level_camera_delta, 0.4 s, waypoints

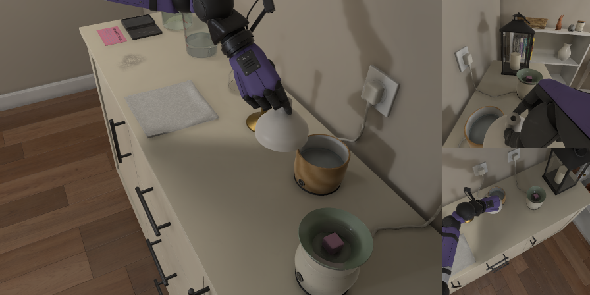R 129 475 651, 54 84 10, 17 1 -99, 4, tips 15 29 121, 15 64 122, 7 32 70, -8 29 65, -17 31 56. Camera 670, 0 67 74, 100 -1 0

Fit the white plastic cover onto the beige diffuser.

R580505485499500500496t502518493i503481495m500500500r500500499l501500501
